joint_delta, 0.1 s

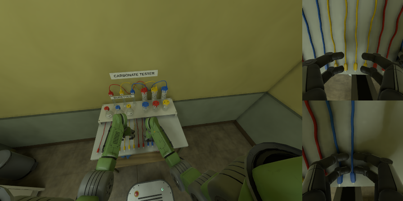R joints -20 3 13 81 140 119 -110, 452 -61 -3, 0 0 -100, -1 -100 0, 8, tips 18 -15 130, 18 9 130, -18 10 130, -18 -13 131. L joints -10 -24 75 41 143 111 -116, 466 135 57, 0 1 -100, 0 -100 -1, 38, tips 18 27 130, 18 -27 131, -18 -28 130, -18 27 131. Torso joints 744. Base. Camera 111 -10 831, 68 -9 -73, -13 -99 0

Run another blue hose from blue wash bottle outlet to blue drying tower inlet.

R500499501500496501499492t500505500i500495500m500495500r500505500 L500501500500500501500499t500501500i500500500m500500500r500500500 B500500500
